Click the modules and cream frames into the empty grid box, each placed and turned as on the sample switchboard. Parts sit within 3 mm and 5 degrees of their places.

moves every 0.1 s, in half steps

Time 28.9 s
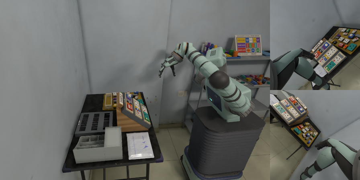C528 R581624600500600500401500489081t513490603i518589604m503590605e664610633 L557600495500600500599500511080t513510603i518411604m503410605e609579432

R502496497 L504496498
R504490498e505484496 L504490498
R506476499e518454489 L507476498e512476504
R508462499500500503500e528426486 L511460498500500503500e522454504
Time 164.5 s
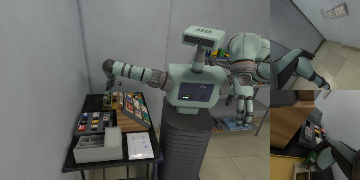C528 R449671528500600500463500407040t513513604i517565605m503565605e463584494 L577569350500600500513500599080t513510603i518411604m503410605e649544398

R503496405498408499500
R505496404500408500500
R506496402500408500500
R507496400498408499500
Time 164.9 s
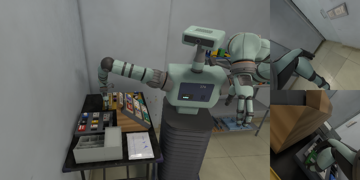C528 R450671506500600501531501405040t512513604i518565605m503565605e463576483 L577569350500600500513500599080t513510603i518411604m503410605e649544398

R508496399498408499500
R511496398498408499500
R509496397498408499500
R509498397499410502500
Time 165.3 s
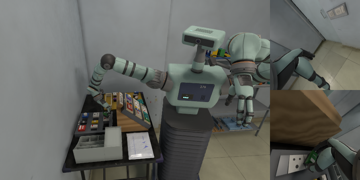C528 R452671484501600500585500447040t512513604i518565605m503565605e466569473 L577569350500600500513500599080t513510603i518411604m503410605e649544398

R510500403499416502500t502522495
R510504413500426500500
R507514433498442499500
R507522453498458499500
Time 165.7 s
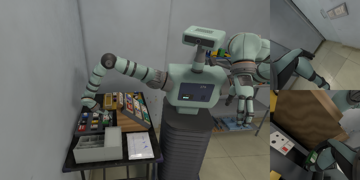C528 R453673465500600500600500501040t512513604i518565605m503565605e467568470 L577569349500600500513500599080t513510603i518411604m503410605e649544398

R505516476500478500500
hold
hold
hold
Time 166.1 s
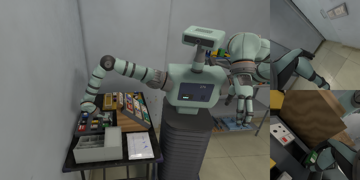C528 R454676462500600500599500510040t512513604i518565605m503565605e465570471 L577569350500600500513500599080t513510603i518411604m503410605e649544398

hold
Rt503522495
hold
hold
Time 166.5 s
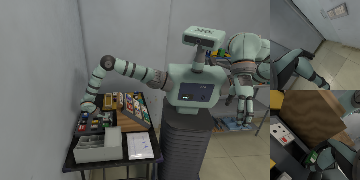C528 R454676462500600500599500510040t513513604i518565605m503565605e465570471 L577569350500600500513500599080t513510603i518411604m503410605e649544398

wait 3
R503496502
hold
R503494502
hold
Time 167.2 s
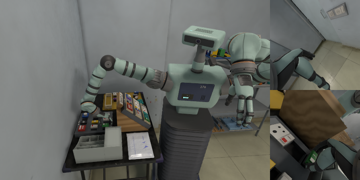C528 R454676462500600500599500510039t513513604i518565605m503565605e466570471 L577569350500600500513500599080t513510603i518411604m503410605e649544398

hold
hold
R502504501
R499510502499498502500
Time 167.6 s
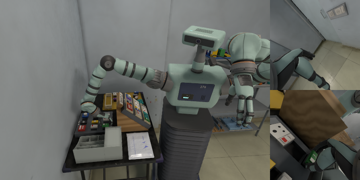C528 R454677462500600500599500510039t513513604i518565605m503565605e465571471 L577569350500600500513500599080t513510603i518411604m503410605e649544398

R500510503
R503506502
R500502503
R499500504
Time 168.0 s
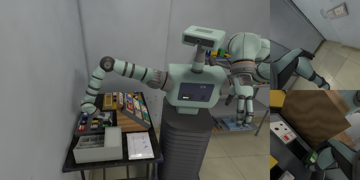C528 R453679462500600500599500511039t513513604i518565605m503565605e464573473 L577569350500600500513500599080t513510603i518411604m503410605e649544398

R504498501
R508500496
R504502498
R500504503
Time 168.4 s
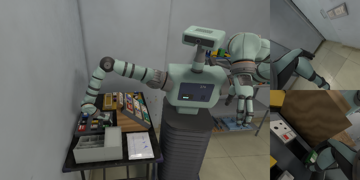C528 R454680462500600500599500511039t513512604i518564605m503565605e464573473 L577569350500600500513500599080t513510603i518411604m503410605e649544398

hold
hold
hold
R500508503t501527494i499483496m501491498
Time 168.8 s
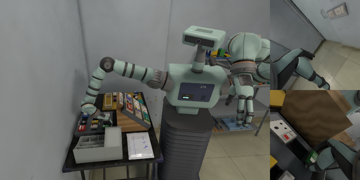C528 R454680462500600500599500511039t513513604i518564605m503565605e464574474 L577569350500600500513500599080t513510603i518411604m503410605e649544398

R500514503t502534490i499478494m501488497
R502516501t502535489i499477494
R502514501t502536488i500476493m500486497
R503518502
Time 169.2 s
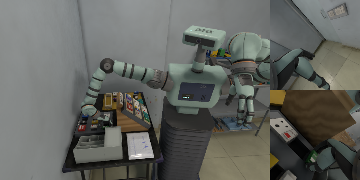C528 R454682462499600500599501511039t513513604i518564605m504564605e463577476 L578569350500600500513500599080t513510603i518411604m503410605e649544398

R502522501t503536488
R500518503m500487496
R500516503
R500508503
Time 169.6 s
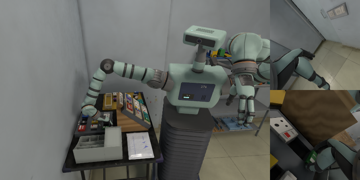C528 R454683462499600500599501511039t513512604i519563605m503563605e462578477 L578569350500600500513500599080t513510603i518411604m503410605e649544398

R500500503
R500498503
hold
hold
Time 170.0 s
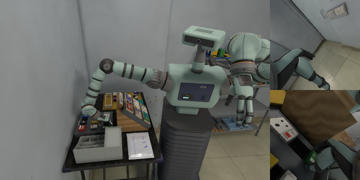C528 R454683462500600500599500511039t513512604i519563605m503564605e463577476 L577569349500600500513500599080t513510603i518411604m503410605e649544398

hold
Rt502529493i498482496m500490498
R502496504t500510499i499494499m500497499
R502494504t500499500i500501500m500501500
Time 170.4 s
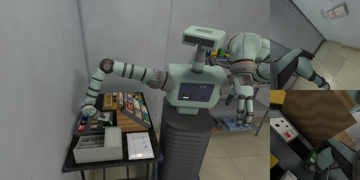C528 R454683462500600500599500511040t513511605i518564605m503564605e463577476 L577569350500600500513500599080t513510603i518411604m503410605e649544398

Rt500499500i501501500m500501500
R502494501t501498500i501502500m500502500
R502492501t500498500i501502500m500502500
R503484502t500494499i500505500m500505500
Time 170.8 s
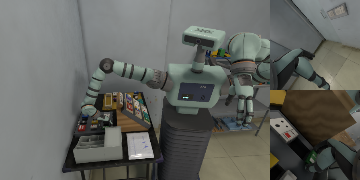C528 R453682462500600500599500511046t513509605i519567605m503567605e463576476 L577569350500600500513500599080t513510603i518411604m503410605e649544398

R503474502t500494500i499509500m500508500
R503466502t500496500i499506500m500506500
R502466504500502500500t500499500i499503500m500503500
R499474522500510500500
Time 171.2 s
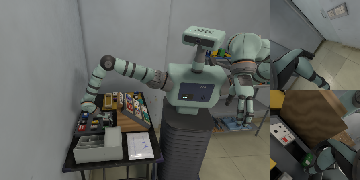C528 R453676462499600500600501509057t513504604i518574605m503573605e465570471 L577569349500600500513500599080t513510603i518411604m503410605e649544398

R494482545500518500500t500501500
R491486573500528500500
R488484593500538500500
R487480608500548500500
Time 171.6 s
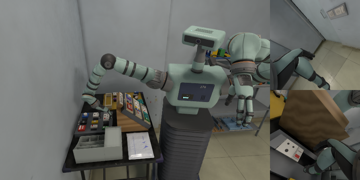C528 R451673479500600499599500485056t513505604i518573605m503573605e466568471 L577569350500600500513500599080t513510603i518411604m503410605e649544398

R490478617500554500500
R493480620500556500500
R495482621500558500500
R499484622500560500500
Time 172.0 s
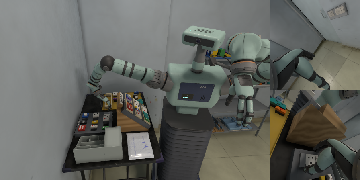C528 R448669505500600499583500444056t513505604i518573605m503573605e464573479 L577569350500600500513500599080t513510603i518411604m503410605e649544398

R505484621500564500500
R512486621500568500500
R518488620500570500500
R526490619500574500500
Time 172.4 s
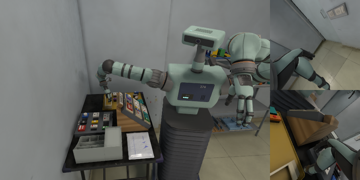C528 R451666532500600499543499410056t513505604i518573605m503573605e463584494 L577569350500600500513500599080t513510603i518411604m503410605e649544398

R536492616500580500500
R545496613502584501500e529532589
R554500608502584501500
R564504598500586500500e535534571
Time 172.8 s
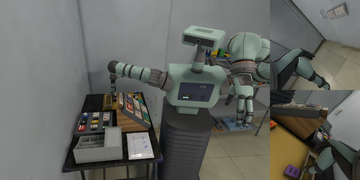C528 R460666556500600500481500402056t513505604i518573605m503573605e468592513 L577569350500600500513500599080t513510603i518411604m503410605e649544398

R573510587498588499500e533540560
R581514575500588500500e532534551
R590518567500586500500
R600520557500586500500
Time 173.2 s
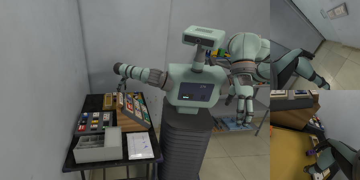C528 R478670573499600499425499434056t513505604i518573605m503573605e476599526 L577569350500600500513500599080t513510603i518411604m503410605e649544398

R606522549500584500500
R605526536501578498500
R595530523501568498500
R576536515500552500500
